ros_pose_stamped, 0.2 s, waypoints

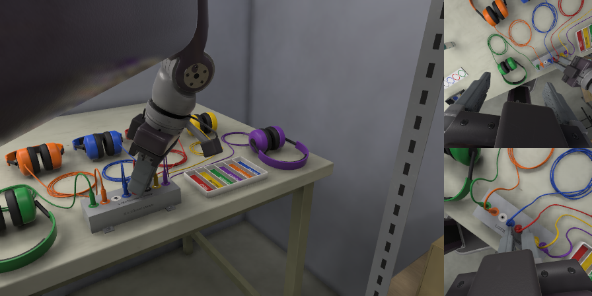R 421 -53 53, 4 42 -91, 100 -9 0, 16. L 423 112 294, 0 0 -100, 0 -100 0, 94. Camera -59 -245 328, 92 9 -39, 10 -100 0
right_pose: {position: {x: 0.4208, y: -0.0533, z: 0.0527}, orientation: {x: -0.720, y: -0.659, z: -0.161, w: 0.146}}
right_gripper: {position: 0.0161}
left_pose: {position: {x: 0.4234, y: 0.1115, z: 0.2938}, orientation: {x: -1.000, y: 0.000, z: 0.001, w: 0.000}}
left_gripper: {position: 0.0940}

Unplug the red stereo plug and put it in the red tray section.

right_pose: {position: {x: 0.4207, y: -0.0534, z: 0.0527}, orientation: {x: -0.720, y: -0.659, z: -0.161, w: 0.146}}
right_gripper: {position: 0.0001}
left_pose: {position: {x: 0.4233, y: 0.1109, z: 0.2934}, orientation: {x: -1.000, y: 0.000, z: 0.001, w: 0.000}}
